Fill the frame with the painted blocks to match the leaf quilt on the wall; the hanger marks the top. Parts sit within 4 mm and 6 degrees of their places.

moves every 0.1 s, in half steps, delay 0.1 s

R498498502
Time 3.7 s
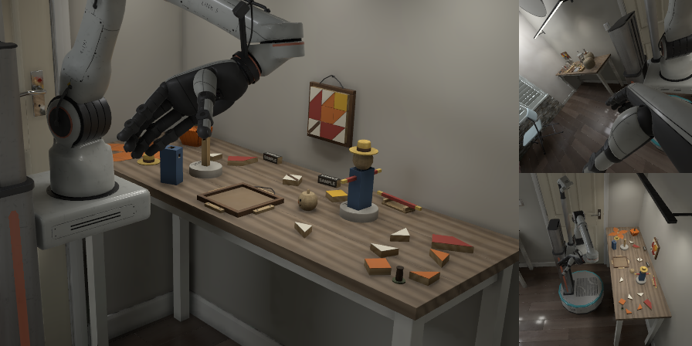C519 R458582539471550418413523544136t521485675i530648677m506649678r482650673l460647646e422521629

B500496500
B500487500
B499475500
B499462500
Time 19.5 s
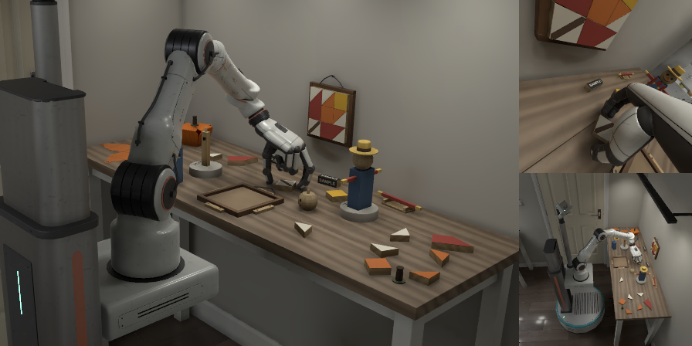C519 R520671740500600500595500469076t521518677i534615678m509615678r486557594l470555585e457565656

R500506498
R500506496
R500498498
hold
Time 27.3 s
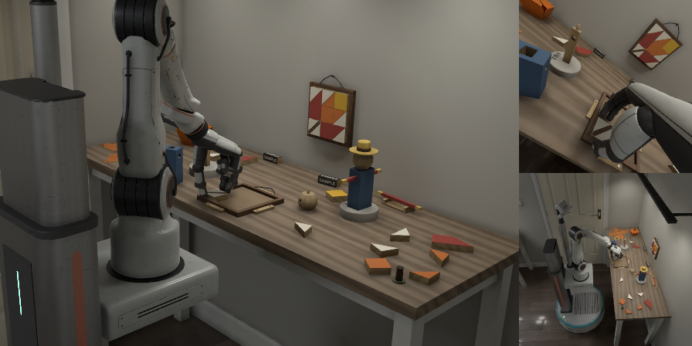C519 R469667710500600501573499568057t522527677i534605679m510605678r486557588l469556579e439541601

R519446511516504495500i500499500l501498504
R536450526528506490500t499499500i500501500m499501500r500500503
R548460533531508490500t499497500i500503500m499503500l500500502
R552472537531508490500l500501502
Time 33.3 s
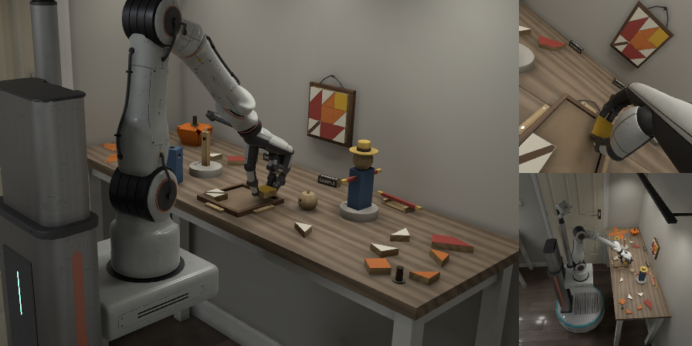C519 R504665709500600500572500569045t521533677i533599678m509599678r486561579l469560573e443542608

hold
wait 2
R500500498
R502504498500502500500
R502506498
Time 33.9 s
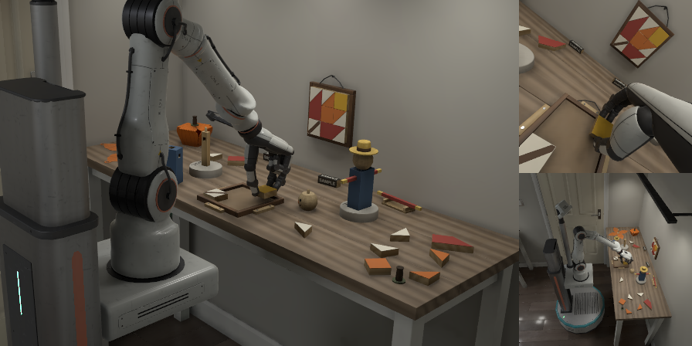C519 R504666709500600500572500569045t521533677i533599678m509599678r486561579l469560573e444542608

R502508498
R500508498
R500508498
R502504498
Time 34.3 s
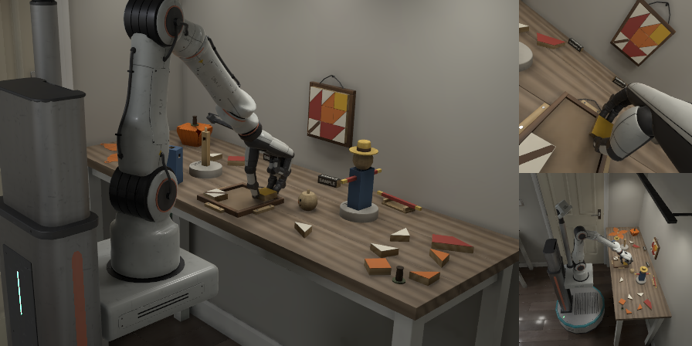C519 R504668708500600500573500569045t521533677i533599678m509599678r486561579l469560573e444542609

R508500498
R510498497
hold
hold
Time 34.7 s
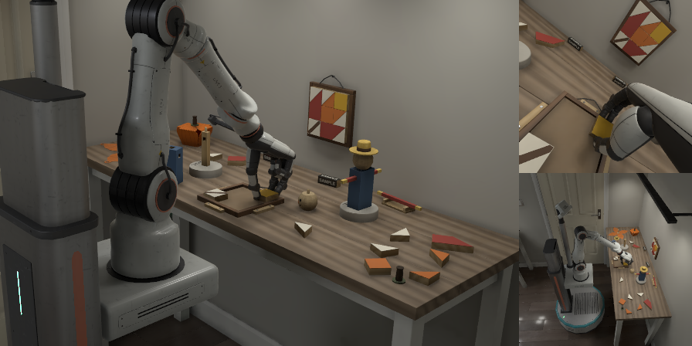C519 R505668708500600500573500569045t522533677i533599678m509599678r486561579l469560573e445542610

hold
hold
R502498498t499508498i500497499m500497499
Rt500503500i500499500m500499500
Rt500499500i500501500m500501500
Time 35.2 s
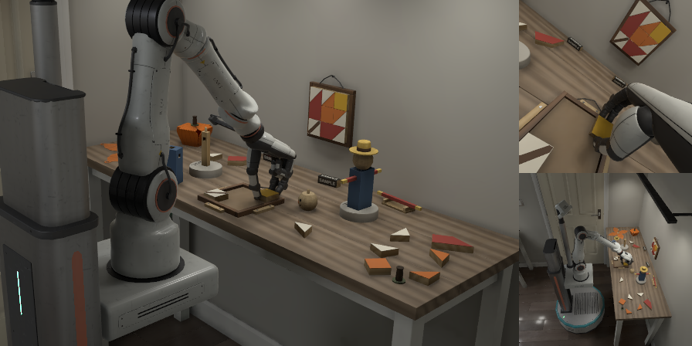C519 R506668708500600500573500569046t522533676i534600678m509600678r486561579l469560573e445542610

Rt500499500i500501500m500501500
Rt500498500i500502500m500502500
Rt500498500i500503500m500503500
Rt500497500i500503500m500503500
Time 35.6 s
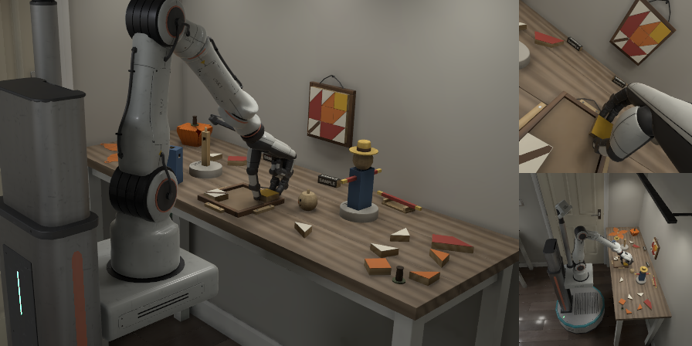C519 R506668708500600500573500569050t522530677i534602678m509602678r486561579l469560573e445542610

hold
Rr500499502l500499502
Ri500501500m500501500r500495505l501497507
R500496498r500499507l500498505
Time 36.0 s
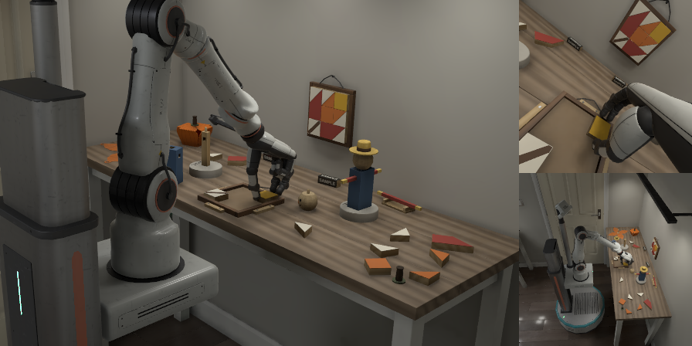C519 R506668708500600500573500569055t521528677i534604678m509604678r486559582l469558575e445542610

R500478498r500499505l501498507
R504460494502502498500r500499503l501499505
R512448467510508493500r499501505l501498504
R522450437516514491500t500503500i500498500m500497500r500499507l501499504
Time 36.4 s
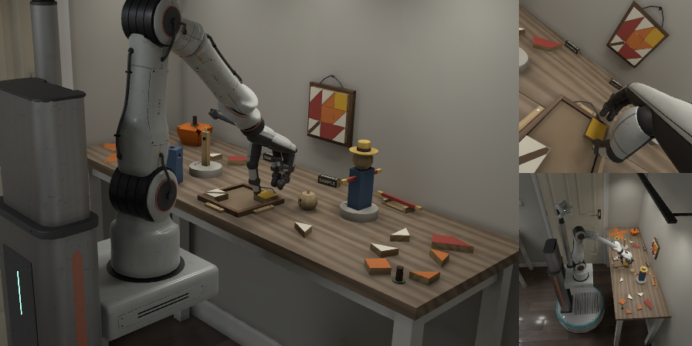C519 R507661706502600503575496567055t522528677i534605678m509605678r486558588l469556582e441542603

R533460412517518489500t500505500i500495500m500495500
R539474402515522489500m500495500
R542486397508524492500t500504500i500495500m500496500
R546492393502526496500i500499500m500499500l500500499
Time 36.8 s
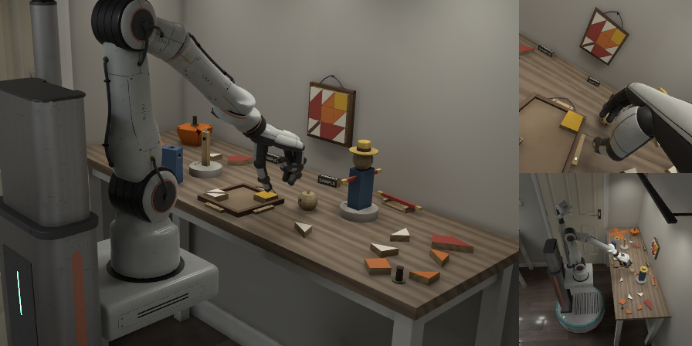C519 R515655686511598513583484553045t522533677i534600678m509599678r486557594l470555585e430543587

R548500395494526502500t500506499i500498500m500497499r500500497l500501497
R547506401490524509500t499500500i499500500m500499500r499500500l501500500
R545514411487522513500t500503500i500497500m500498500r500500499l501500500
R540522424485520515500t500498500i500501500m500501500r500500502l500500502
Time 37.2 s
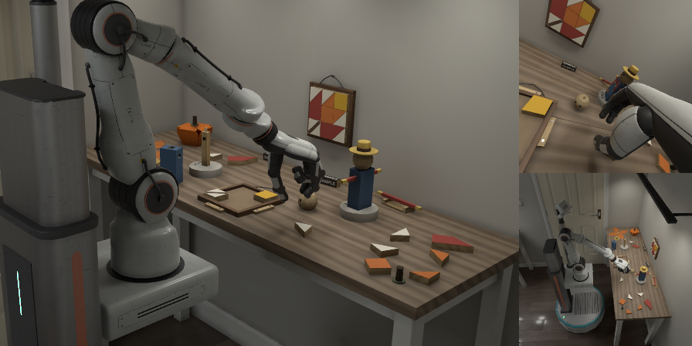C519 R525656665507599508592490538041t521536676i533598678m509597678r486557593l470555584e424543586

R529528446487514513500i500499500
R516530467490508509500t500499500m500501500
R509520483494504504500
hold
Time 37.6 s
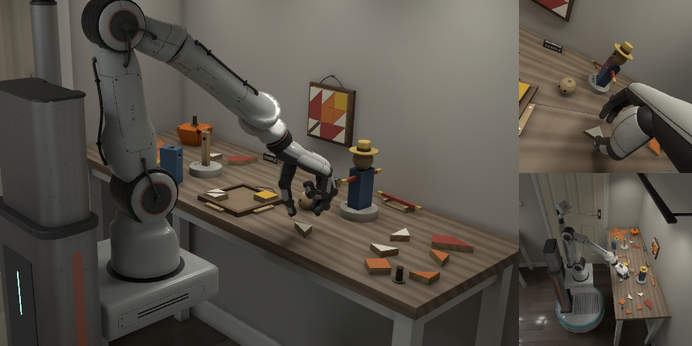C519 R529662657500600501595500532041t521535676i533597678m509598678r486557594l469556585e428542591

hold
hold
R500512500
R500524500
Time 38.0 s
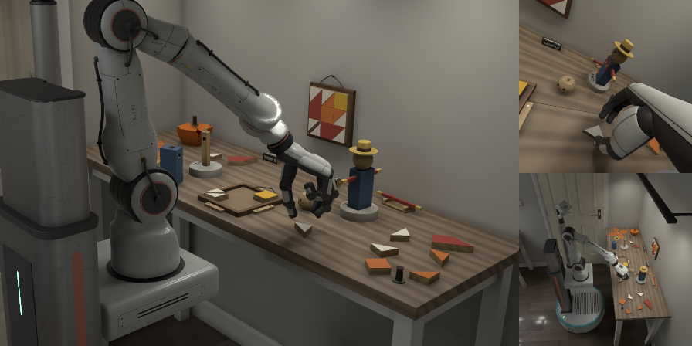C519 R529663657500600501595499532041t521535676i533597678m509598678r486557594l469556585e429542592

R500534500
R500536500t500502500i500498500m500498500
R500528500500498500500t500508500i500492500m500492500
R500518498t500511500i500489500m500489500
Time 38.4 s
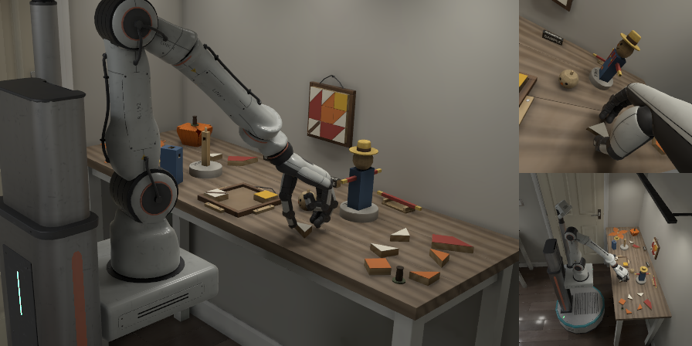C519 R529670657500600500595500533036t522538676i533595678m509596678r486557594l469556585e433542595

R500510498500500500500t500511500i500488500m500489500
Rt500509500i500495500m500494500
Rt500500499i500500499m500500499
Rt501505498i499499499m500499499r500500497l501500498
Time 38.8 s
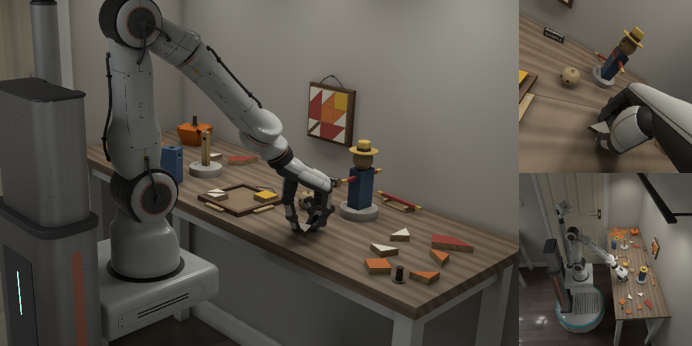C519 R529671657500600500595500533023t521544677i534587678m509589678r486557594l469556585e434542595

Rt501509496i499496498m500496497r500500496l501501496
Rr500500496
R500496498t501509498i499494499m500494498r500500496l501501496
R500482498r500500496l501501497
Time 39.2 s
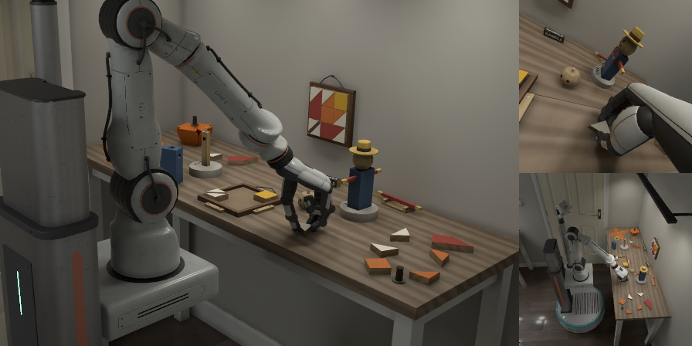C519 R529671657500600500595500533022t522545676i533587678m509589677r486557590l470557581e434542595

R500464502r500500496l501501497
R491438515504494494500t501510498r500501496l500501497
R478418533505484490500
R461420560507470488500r499501496l500500497
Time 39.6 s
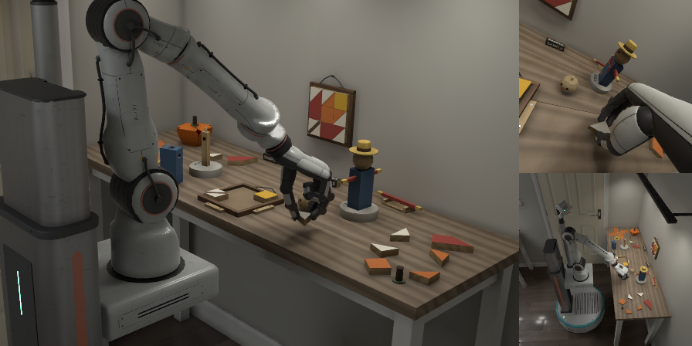C519 R527659660504600503593495537021t522545676i533586678m509588678r486558585l470558577e425543588

R451438583509458485500r499501496l500501497
R445456593509454487500
R443470595510454491500r500502497l500501497
R449484587508458494500
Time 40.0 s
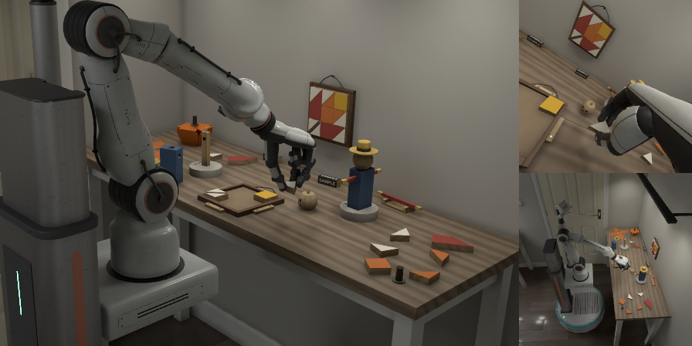C519 R516648679512599511575484564021t522545676i533586678m509588678r486559581l469559574e422545582

R454492579506462496500
R456496577502466498500r499502499
R456500575500466500500
R451504585498462502500
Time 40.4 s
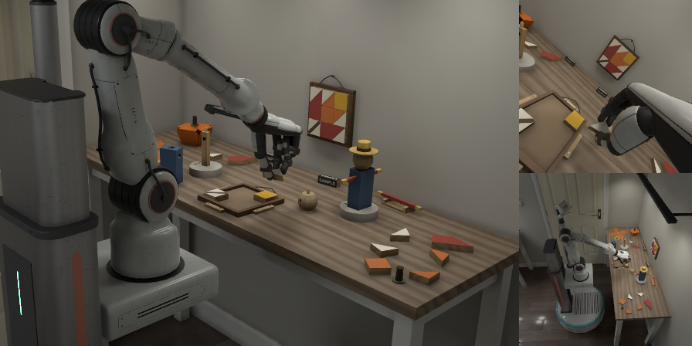C519 R508647695512598514555482582021t522545676i533586678m509588678r486561579l469559572e428543585

R445510597496456504500
R442520607492450504500
R442528607488450507500
R447542595486456509500
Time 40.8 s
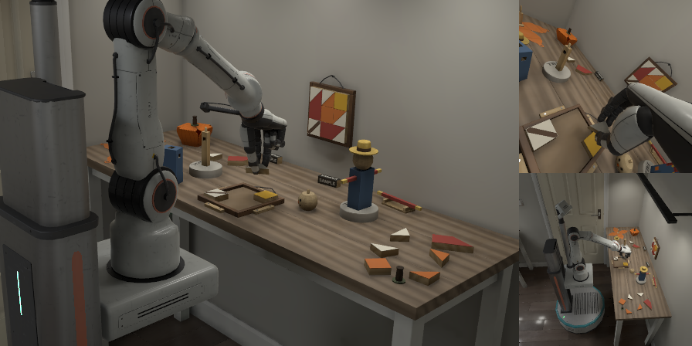C519 R496651716506599509523490597021t522545676i533586678m509588678r485561579l469559572e440542601

R456556579486464509500
R469562556490474507500
R484556531494486504500
R493534510
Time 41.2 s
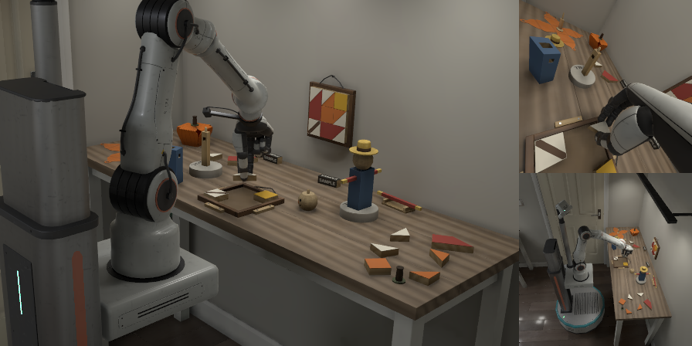C519 R489664728501600499504501600021t522545676i533586678m509588678r485561579l469559572e450545619

hold
R500500498502500502500
hold
hold
